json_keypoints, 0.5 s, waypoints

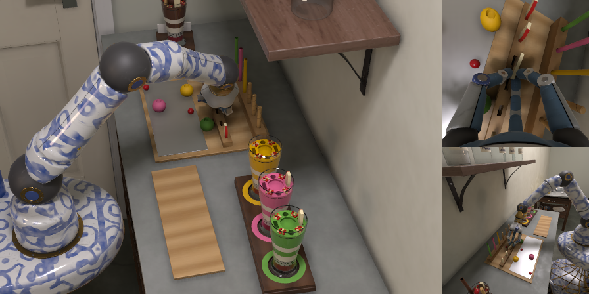R 519 300 883, 9 59 -81, 99 -15 0, 8, tips 0 -14 147, 9 5 147, -9 6 146. Base. Camera 207 -1151 2053, 16 73 -67, 98 -21 0
{"arm": {"points": [508.6, 229.5, 979.2, 505.3, 301.9, 882.6, 532.7, 297.8, 882.5], "thumb": [0.0, -14.0, 147.4], "index": [9.0, 5.1, 146.8], "middle": [-9.2, 6.2, 146.3]}, "base": [0.0, 0.0, 0.000]}

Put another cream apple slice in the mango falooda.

{"arm": {"points": [492.1, 240.9, 1044.8, 494.5, 308.5, 944.8, 519.8, 302.5, 944.7], "thumb": [0.0, -11.8, 146.0], "index": [9.7, 2.5, 146.7], "middle": [-9.7, 3.2, 146.3]}, "base": [0.0, 0.1, 0.000]}
